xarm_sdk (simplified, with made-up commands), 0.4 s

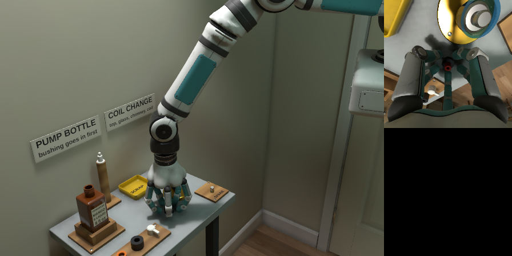R 582 308 19, 0 0 -100, -91 41 0, 42, tips 0 -30 147, 27 -9 147, 17 24 146, -16 22 147, -27 -9 146. Camera 169 1004 641, 39 -82 -43, -91 -42 -3
arm.set_servo_cartesian([582.3, 308.0, 18.7, -180.0, 0.2, -114.0])
arm.set_gripper_position(226)
arm.move_thumb(0.0, -30.4, 146.7)
arm.move_index(27.3, -9.1, 146.5)
arm.move_middle(17.1, 23.5, 146.5)
arm.move_ring(-16.2, 22.4, 146.5)
arm.move_little(-26.8, -8.6, 146.4)

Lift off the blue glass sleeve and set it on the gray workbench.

arm.set_servo_cartesian([583.6, 304.5, 63.7, -179.9, 0.1, -126.1])
arm.set_gripper_position(224)
arm.move_thumb(0.0, -28.6, 146.7)
arm.move_index(28.1, -9.5, 146.5)
arm.move_middle(16.6, 23.2, 146.5)
arm.move_ring(-17.3, 23.9, 146.6)
arm.move_little(-28.4, -8.8, 146.5)
